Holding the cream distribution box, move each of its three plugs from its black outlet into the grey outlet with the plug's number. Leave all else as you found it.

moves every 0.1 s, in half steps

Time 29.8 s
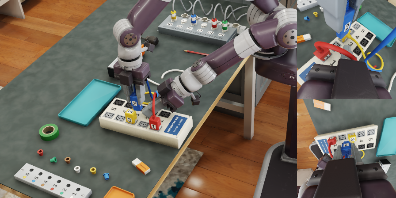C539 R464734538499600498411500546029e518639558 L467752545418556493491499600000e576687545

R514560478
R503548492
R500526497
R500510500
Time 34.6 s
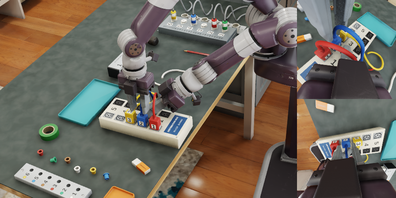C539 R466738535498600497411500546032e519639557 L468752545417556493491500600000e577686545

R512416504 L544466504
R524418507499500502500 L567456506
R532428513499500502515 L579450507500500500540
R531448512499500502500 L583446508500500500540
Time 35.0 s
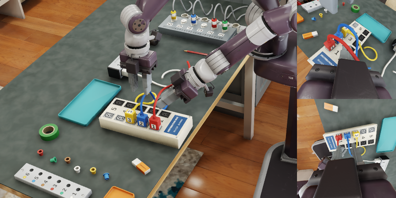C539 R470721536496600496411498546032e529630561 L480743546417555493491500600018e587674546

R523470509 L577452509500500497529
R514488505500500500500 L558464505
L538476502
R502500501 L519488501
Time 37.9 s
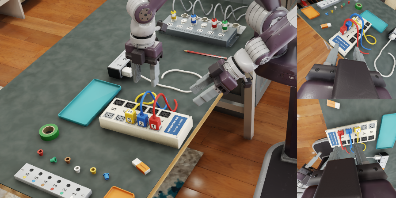C539 R473717538495600496411498546047e533627563 L506735539418556493491500600047e611663542

done
